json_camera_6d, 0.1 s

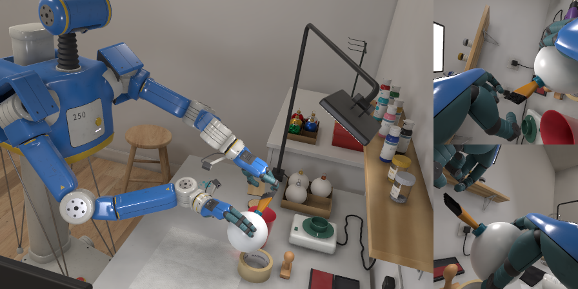R 83 245 1228, 74 68 0, 20 -21 -96, 96, tips 15 -18 120, 21 106 123, 4 105 126. L 146 131 1278, 44 72 53, -68 -11 72, 30, tips 15 -16 107, 16 -78 108, 6 -44 71. Base. Camera 923, 11 -88 -46
{"right": {"position": [0.083, 0.245, 1.228], "rotation": [0.647, -0.705, 0.291, 0.197, -0.214, -0.957], "gripper": 0.096, "thumb": [0.015, -0.018, 0.120], "index": [0.021, 0.106, 0.123], "middle": [0.004, 0.105, 0.126]}, "left": {"position": [0.146, 0.131, 1.278], "rotation": [-0.578, 0.685, -0.444, -0.685, -0.111, 0.720], "gripper": 0.030, "thumb": [0.015, -0.016, 0.107], "index": [0.016, -0.078, 0.108], "middle": [0.006, -0.044, 0.071]}, "base": [0.000, 0.000, 0.000]}

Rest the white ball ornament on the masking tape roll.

{"right": {"position": [0.095, 0.249, 1.230], "rotation": [0.596, -0.789, 0.150, 0.254, 0.008, -0.967], "gripper": 0.093, "thumb": [0.013, -0.003, 0.123], "index": [0.020, 0.087, 0.127], "middle": [0.006, 0.092, 0.127]}, "left": {"position": [0.152, 0.098, 1.305], "rotation": [-0.613, 0.644, -0.457, -0.653, -0.088, 0.752], "gripper": 0.030, "thumb": [0.016, -0.016, 0.107], "index": [0.016, -0.079, 0.108], "middle": [0.006, -0.044, 0.074]}, "base": [0.000, 0.000, 0.000]}
